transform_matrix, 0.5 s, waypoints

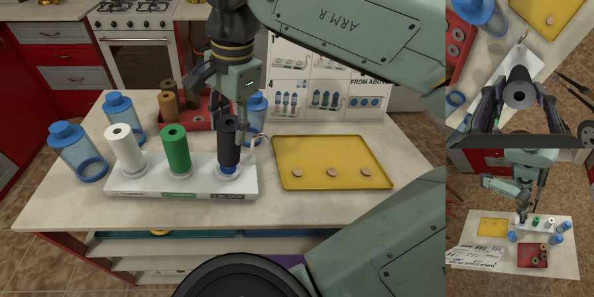R 542 71 188, 0 0 -100, -65 -76 0, 52. Base. Head 13 48. Camera 233 18 473, 65 15 -74, 22 -98 0
matrix: 0.762 -0.648 0.001 0.542 -0.648 -0.762 -0.004 0.071 0.003 0.002 -1.000 0.188; gripper: 0.052
base: 0.000 0.000 0.000
head: 0.221 0.838

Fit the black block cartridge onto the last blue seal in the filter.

matrix: 0.762 -0.647 0.003 0.542 -0.647 -0.762 0.001 0.072 0.002 -0.003 -1.000 0.179; gripper: 0.042
head: 0.218 0.836
